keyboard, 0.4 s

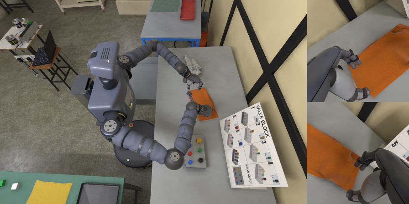R 237 977 495, -3 99 14, 98 0 22, 55, tips 15 12 124, 24 81 125, 6 82 126, -10 40 66, -21 39 59. L 212 977 699, 1 99 -14, -100 1 -1, 54, tips 15 -12 125, 24 -81 125, 6 -81 126, -10 -41 66, -21 -39 60. Base. Camera 1919, -8 85 52, 100 10 0

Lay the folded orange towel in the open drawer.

R> d4 f44 w9 i1 q9 l3 x7 thumb 0 2 0 index 0 -1 0 middle 0 -3 -1 L> a12 f44 s4 q2 l2 x6 thumb 0 -2 0 index 0 2 0 middle 0 2 0 little 1 1 1
